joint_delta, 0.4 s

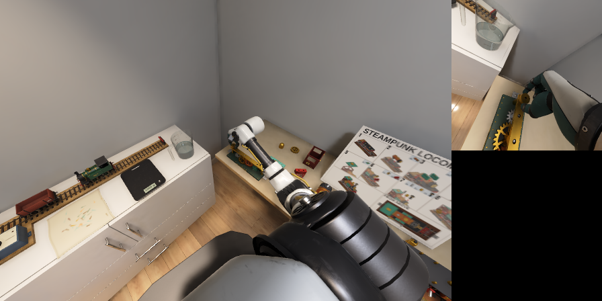R joints 14 32 94 31 -69 3, 511 -413 71, 1 0 -100, 100 -1 1, 8, tips 10 32 124, 20 65 125, 6 45 69, -10 42 61, -21 40 55. Torso joints 435. Base. Head -34 48. Camera 57 -50 677, 55 -38 -75, -57 -82 0

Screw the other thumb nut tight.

R500499501499499501503t506496500i495505500m500500499r500500500l500500500 B500500500
